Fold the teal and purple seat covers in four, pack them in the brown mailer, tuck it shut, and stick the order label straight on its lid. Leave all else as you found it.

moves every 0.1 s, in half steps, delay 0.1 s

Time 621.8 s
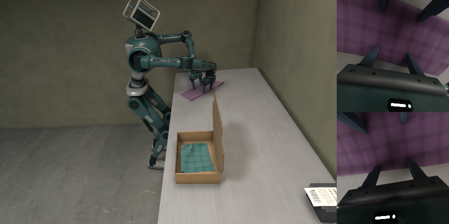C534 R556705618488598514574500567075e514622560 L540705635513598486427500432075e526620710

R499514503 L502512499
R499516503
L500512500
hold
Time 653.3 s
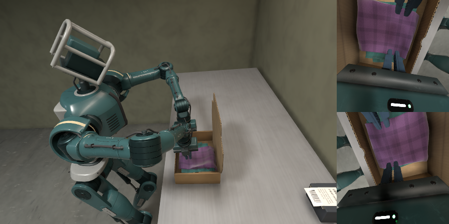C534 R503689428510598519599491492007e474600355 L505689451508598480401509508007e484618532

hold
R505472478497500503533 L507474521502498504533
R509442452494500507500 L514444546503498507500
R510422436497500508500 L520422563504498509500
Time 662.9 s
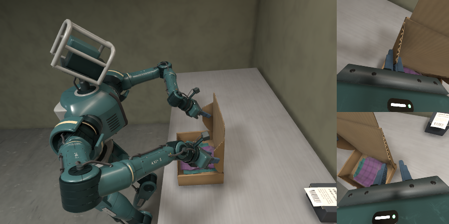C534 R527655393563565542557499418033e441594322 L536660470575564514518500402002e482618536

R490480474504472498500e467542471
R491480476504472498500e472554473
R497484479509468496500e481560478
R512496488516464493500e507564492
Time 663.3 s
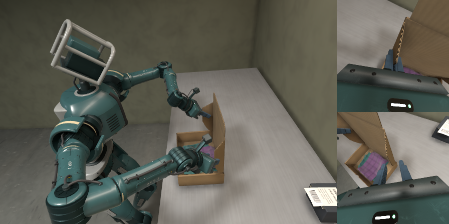C534 R526650387553563557573501431033e434601316 L536660470575565514518500402002e482618536

R525504493522460490500
R532506494527456488500
R533504496531452486500
R531504495528454485500e569580541
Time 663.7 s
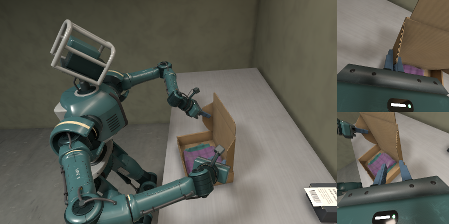C534 R531651385535547581591505458033e439615317 L536660470575564514518500402002e482618536

R531504495528456485500e574586556
R527508505525462488500e574566567
R522506529520468491500e571546573
R509502549511480495500e540532550
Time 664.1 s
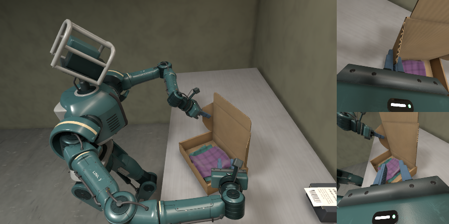C534 R538651386510526596599501489033e455630328 L536661470575565514518500402002e482618536

R496502559e509530520
R490500560e493530503
R488500556500502500500e491526500
R492500554e496526506
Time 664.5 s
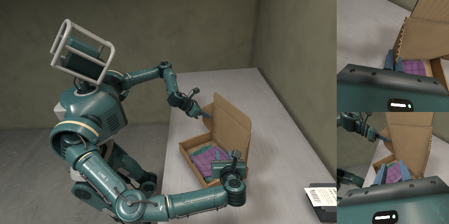C534 R536652400505522597600500495033e459639335 L536661470575565514518500402002e482618536

R497500556e505524515
R500502553
R501500546
R502500528
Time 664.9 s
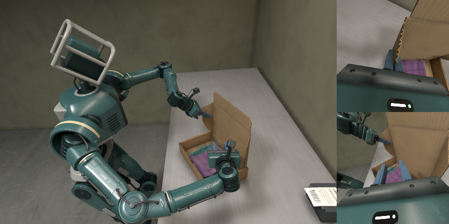C534 R536652410505522597600500494033e460642337 L536660470575565514518500402002e482618536

R500500511
hold
hold
hold
R500498500502498499466
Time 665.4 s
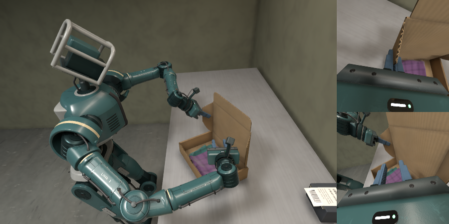C534 R536652413505522597600500494033e460643339 L536660470575564514518500402002e482618536

R503498501504498498500
R505498502
R504498500
R506498499
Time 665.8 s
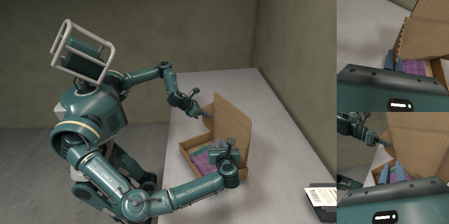C534 R537651413505521598600500495011e461643340 L536660470575564514518500402002e482618536

hold
R503500501
hold
hold
R505494473495506502540
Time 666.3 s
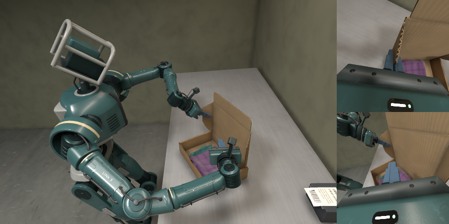C534 R537651413505521598600500495000e462643340 L536660470575564514518500402002e482618536

R511488447487512506540
R515484423481518506540
R519482410475522507535e479452459
R525482410473526508500e483446464
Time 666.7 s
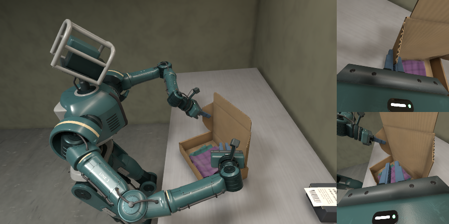C534 R540649403512529595599502487016e459639336 L536660470575564514518500402002e482618536

R533484417468528508500
R545496449467530509500
R556504483467530510500
R557516514473524508500
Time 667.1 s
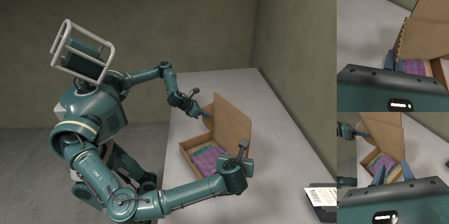C534 R547647386528551581594503466042e458628331 L536660470575564514518500402002e482618536

R551526530480518505500
R538532540490510502500
R528532542
R524534542
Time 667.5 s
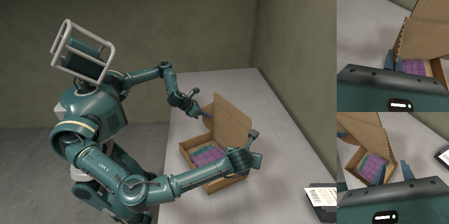C534 R558651391536564568588501453042e465625338 L536660470575565514518500402002e482618536

R522534543
R520530539
R518526534e517502527
R510514517e509500516
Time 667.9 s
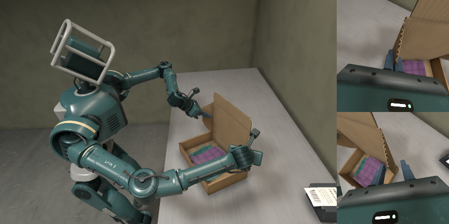C534 R563659401536564568588501453042e471628347 L536660470575565514518500402002e482618536

R502504505e502502504
hold
hold
hold
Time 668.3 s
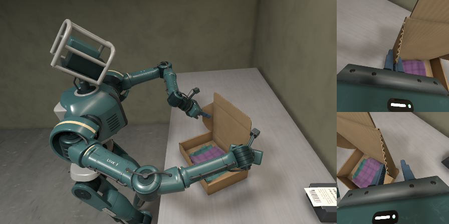C534 R564661403536564568588500453042e471628348 L536660470575564514518500402002e482618536

hold
R500500500500500500496
hold
R500500500500500500496
R500500500500500500496
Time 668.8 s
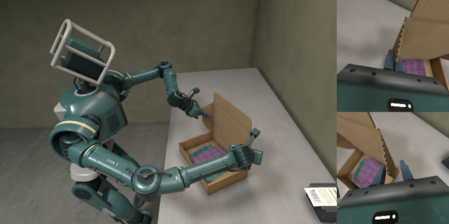C534 R564661403536564568588500453036e471628348 L536660470575564514518500402002e482618536

R500500500500500500496
R500500500500500500496
R500500500500500500496
R500500500500500500496
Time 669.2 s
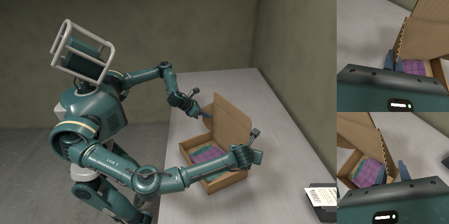C534 R564661403536564568588500453028e471628348 L536660470575564514518500402002e482618536

R500498500500500500496
R500498500500500500496
R500500500500500500496
R500500500500500500496
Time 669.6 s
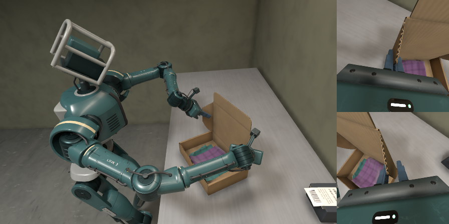C534 R564660403536564568588500453020e471628348 L536660470575564514518500402002e482618536

R500500500500500500496
R500500500500500500496
R500500500500500500496
R500500500500500500496
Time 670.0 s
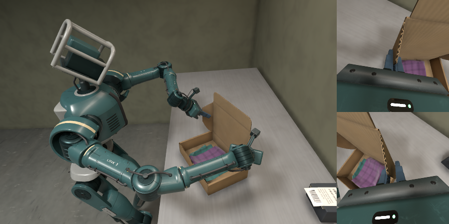C534 R564661403536564568588500453012e471628348 L536660470575564514518500402002e482618536

R500500500500500500497
R498500501500500500497
hold
R500500500500500500497
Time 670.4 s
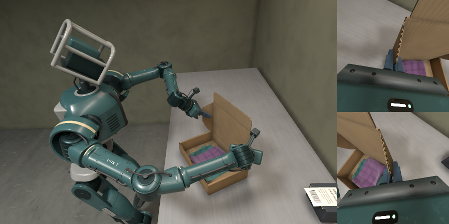C534 R564660403536564568588500453005e471628348 L536660470575565514518500402002e482618536

hold
hold
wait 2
R487500495498508501505 L501500502499508498500
R473498488498516501500 L502500504499516498500
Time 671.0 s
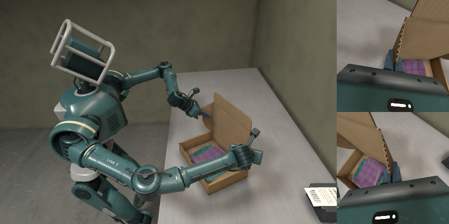C534 R564661403536564568588500453002e471628348 L536660470575565514518500402002e482618536

R462500489500518500500 L500498504500518500500
R462500489500518500500 L498498505500518500500
R463500491500518500500 L500500504500520500500
R461500491498518501500e463480457 L501500506500520500500
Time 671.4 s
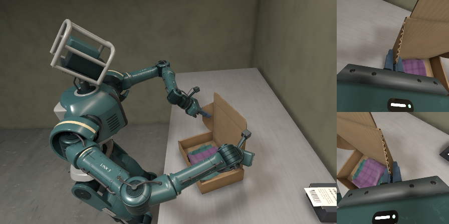C534 R557660401544564563582500442002e463628336 L536660471576564504505500400002e479618541

R462500493500518500500 L501500506500520500500
R462500493500518500500 L500500504500520500500
R463500495500518500500 L500500504500520500500e481494526
R461498496500518500500 L502500505500520500500
